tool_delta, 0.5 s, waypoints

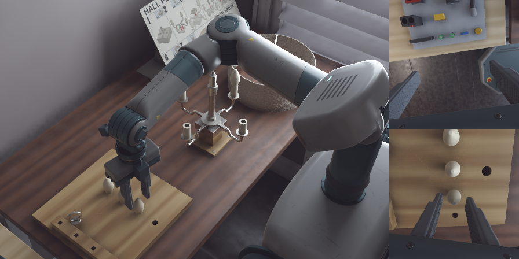R -141 1048 780, 0 100 0, 75 0 66, 42. L -323 769 314, 0 100 0, 61 0 79, 128. Base. Camera 1127, 0 71 70, 100 0 0

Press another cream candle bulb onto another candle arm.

R500500536500500500500 L500500500500500500500 B500500500
